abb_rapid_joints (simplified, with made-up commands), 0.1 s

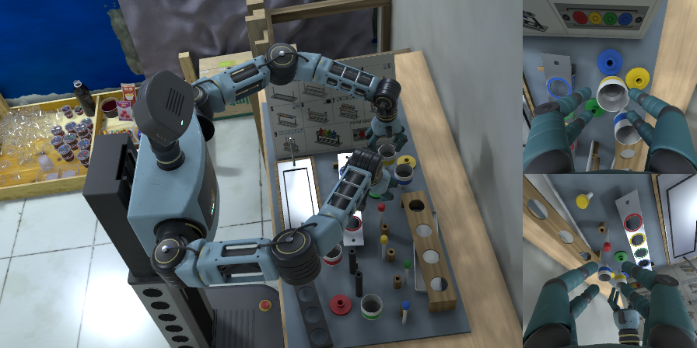R joints 102 13 -103 77 -74 61 86, 543 58 243, 15 34 -93, -91 42 1, 30, tips 19 -23 131, 19 23 131, -19 23 131, -19 -23 131. L joints 91 37 -108 59 -81 75 26, 595 300 128, 0 0 -100, 100 9 0, 48, tips 18 32 131, 19 -32 131, -19 -33 131, -19 32 131. Torso joints 742. Base. Camera 432 -915 1601, -12 61 -79, 99 1 -14
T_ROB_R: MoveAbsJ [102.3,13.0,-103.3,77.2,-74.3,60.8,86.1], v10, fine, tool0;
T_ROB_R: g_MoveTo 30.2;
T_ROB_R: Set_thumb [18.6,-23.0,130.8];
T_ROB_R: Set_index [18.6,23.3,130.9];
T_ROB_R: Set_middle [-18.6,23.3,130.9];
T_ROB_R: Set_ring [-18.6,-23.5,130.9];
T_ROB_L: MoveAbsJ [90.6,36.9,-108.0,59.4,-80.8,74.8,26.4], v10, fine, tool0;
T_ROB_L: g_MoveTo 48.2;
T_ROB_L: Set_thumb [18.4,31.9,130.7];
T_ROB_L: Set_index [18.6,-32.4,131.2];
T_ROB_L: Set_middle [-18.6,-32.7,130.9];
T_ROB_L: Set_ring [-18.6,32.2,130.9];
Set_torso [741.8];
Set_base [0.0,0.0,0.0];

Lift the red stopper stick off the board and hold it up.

T_ROB_R: MoveAbsJ [96.5,4.3,-104.5,64.9,-75.7,58.1,82.7], v500, fine, tool0;
T_ROB_R: Set_thumb [18.6,-23.2,130.8];
T_ROB_R: Set_index [18.6,23.7,131.0];
T_ROB_R: Set_middle [-18.6,23.7,131.0];
T_ROB_R: Set_ring [-18.6,-23.8,131.0];
T_ROB_L: MoveAbsJ [98.2,46.2,-108.0,75.9,-82.1,79.3,35.8], v800, fine, tool0;
T_ROB_L: g_MoveTo 26.4;
T_ROB_L: Set_thumb [18.4,20.2,130.7];
T_ROB_L: Set_index [18.6,-20.2,131.2];
T_ROB_L: Set_middle [-18.6,-20.4,130.9];
T_ROB_L: Set_ring [-18.6,20.0,130.9];
